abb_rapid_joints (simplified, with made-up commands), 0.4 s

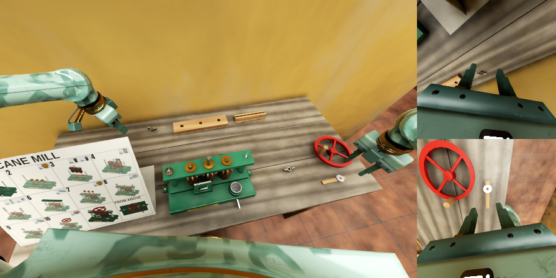R joints 13 54 -3 98 100 -126 -65, 390 -474 123, -2 1 -100, -88 -47 1, 43. L joints 98 62 -116 98 106 -69 26, 481 360 151, 13 -7 -99, 49 87 0, 46. Torso joints 376. Base. Camera 125 4 621, 57 4 -82, 6 -100 0
T_ROB_R: MoveAbsJ [12.7,54.0,-2.6,98.3,100.0,-126.1,-65.3], v10, fine, tool0;
T_ROB_R: g_MoveTo 43.0;
T_ROB_L: MoveAbsJ [97.9,62.2,-115.5,97.8,105.6,-68.7,25.8], v10, fine, tool0;
T_ROB_L: g_MoveTo 45.6;
Set_torso [375.8];
Set_base [0.0,0.0,0.0];

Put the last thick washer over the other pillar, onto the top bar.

T_ROB_R: MoveAbsJ [11.5,45.5,-0.5,86.7,83.9,-116.0,-82.8], v200, fine, tool0;
T_ROB_L: MoveAbsJ [97.8,62.2,-115.6,97.7,105.5,-68.6,25.7], v10, fine, tool0;
Set_base [0.0,-0.1,0.0];
